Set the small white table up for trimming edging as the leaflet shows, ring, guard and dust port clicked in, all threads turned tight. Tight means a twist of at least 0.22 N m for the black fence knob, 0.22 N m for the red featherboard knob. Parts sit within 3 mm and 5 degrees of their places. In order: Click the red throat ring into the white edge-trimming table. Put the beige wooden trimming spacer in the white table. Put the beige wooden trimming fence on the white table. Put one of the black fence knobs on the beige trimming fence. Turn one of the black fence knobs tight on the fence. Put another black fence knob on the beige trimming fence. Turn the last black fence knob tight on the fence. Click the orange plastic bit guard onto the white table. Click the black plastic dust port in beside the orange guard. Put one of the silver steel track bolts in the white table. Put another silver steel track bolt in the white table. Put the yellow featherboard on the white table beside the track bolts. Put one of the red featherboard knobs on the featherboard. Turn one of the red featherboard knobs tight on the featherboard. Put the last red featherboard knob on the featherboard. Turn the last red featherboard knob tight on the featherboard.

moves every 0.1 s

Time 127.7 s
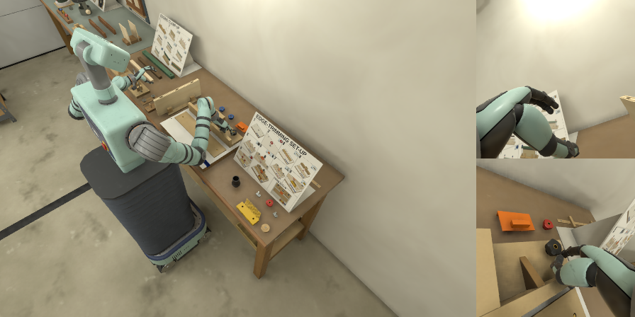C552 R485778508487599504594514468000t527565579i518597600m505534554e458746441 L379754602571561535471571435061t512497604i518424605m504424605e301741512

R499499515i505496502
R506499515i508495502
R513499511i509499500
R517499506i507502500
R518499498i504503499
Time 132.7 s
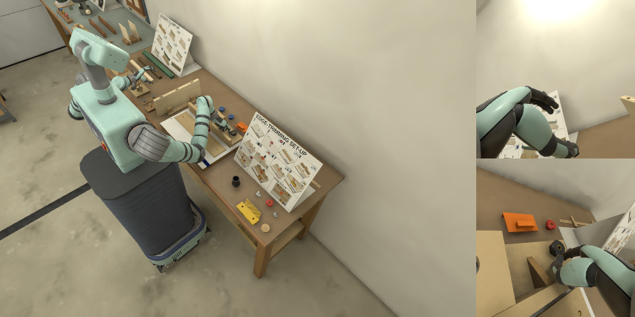C552 R484778511487599504594514468000t527565579i516590602m505534554e458744444 L378754602571561536471571435061t512497604i518424605m504424605e302741511

R506499509i507499501
Ri505500500
Ri503501500
R501498497i502502499
Ri502503499
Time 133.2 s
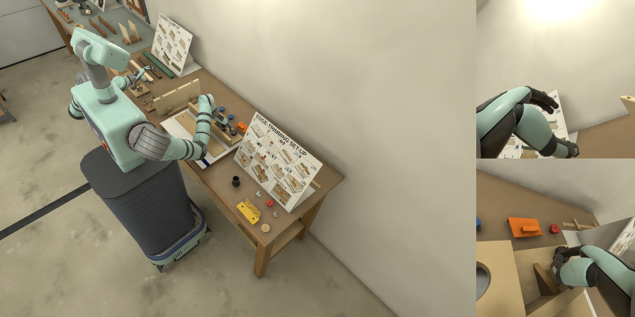C552 R485778514487599504594514469000t527565579i524586604m505534554e460743445 L378754602571561535471570435061t512497604i518424605m504424605e301740511

Ri501504499
R504499500i501505498e506497502
R510499502i500506498e511493503
R515498500i500507498
R516498495i500510497
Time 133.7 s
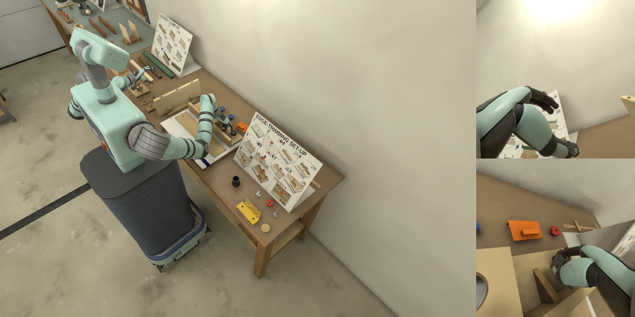C552 R488778515486599504594514469000t527565579i526584604m505534554e464741446 L378754603571561535471570435061t512497604i518424605m504424605e301740511

R514499489i500510497
R510499484i497511496
R505498481i494510496
R497498481i493507497
R490499485i495504498
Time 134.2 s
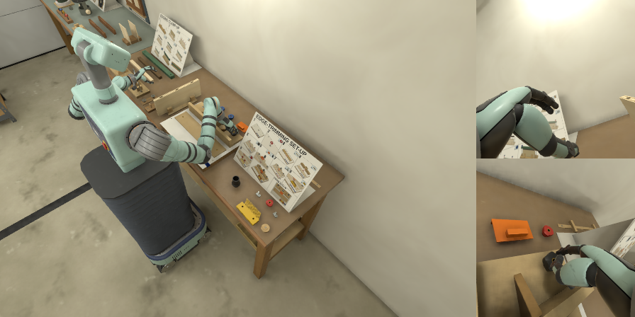C552 R492778508487599505594514469000t527565579i525599599m505534554e465744440 L379754602571561535471571435061t512497604i518424605m504424605e301740511

R487499492i497499501
R486499498i500494503
R486499503i501492504e492502504
R488499507i502496502
R490499512
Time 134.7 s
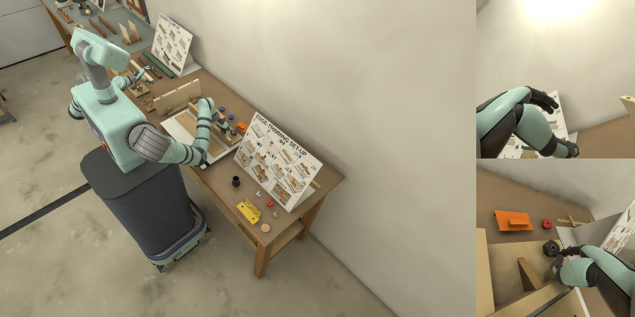C552 R486778507487599504594514468000t527565579i521600599m505534554e459746440 L379754602571561535471571435061t512497604i518424605m504424605e301741512

R495499515i505493503
R500498517i509490505m500500499
R501498516i512485506
Ri518489505
R500498509i521488506
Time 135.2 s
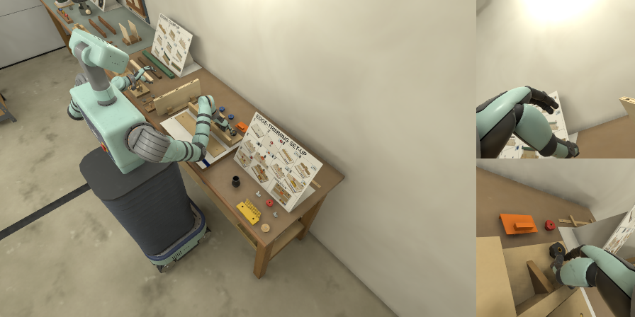C552 R485779511487599504592514464000t527565579i508600597m505534553e460743445 L378753601571561536471571436061t512497604i518424605m504424605e301741511

Ri522484507
Ri524485506
R499498505i524482507
R498498500i526482506
R497499493i525479506
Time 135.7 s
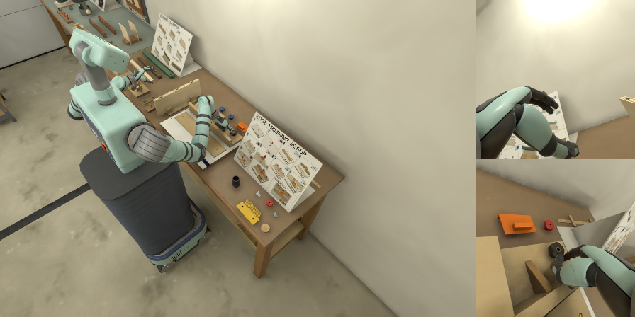C552 R485778510488599504592513464000t527565579i510598598m505534553e459744444 L378754601571561536471571435061t512497604i518424605m504424605e301741511

R495500488i524480505
R495497488i520480504
R495492491i513481504e497506491
R499485493i499499501e495503497
R500481495i492511499e492501503
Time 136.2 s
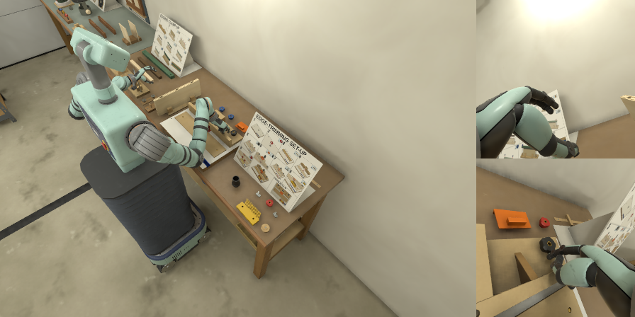C552 R483776505487599504594514468000t527565579i536577604m505534553e455749439 L378754603571561535471570435061t512497604i518424605m504424605e301741511

R500484496i490512498e494500505
R500491498i493510498e498499503
R500497499i495506499e500499502
R500499499e500500501
Re500500501
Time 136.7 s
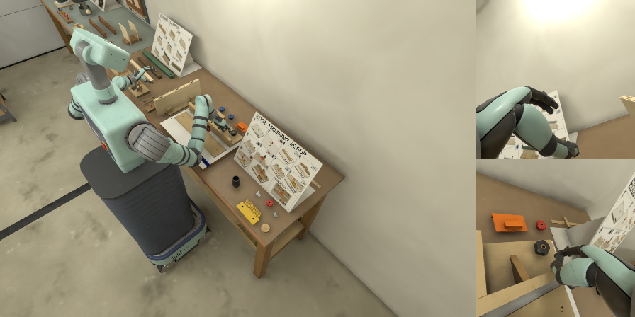C552 R483771504487599504594514469000t527565579i525592602m505534553e454749440 L378754602571561535471571435061t512497604i518424605m504424605e301741511

hold
hold
Rt500499502m500500501
Rt499487513i499499501m500499511
Rt495462526i497498502m499508535
Rt490439524i496497502m500535548
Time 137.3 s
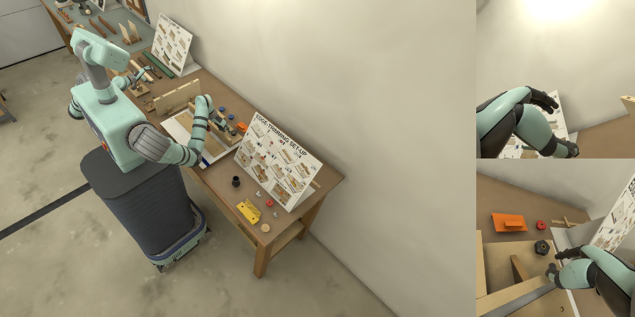C552 R483771504487599504594514469000t527553592i523592603m505532567e454749440 L378754602571561535471570435061t512497604i518424605m504424605e301740511

Rt488438512m500554539
Rt489456500m501549518
Rt493477496m502527502
Rm501522499
Rm501519499
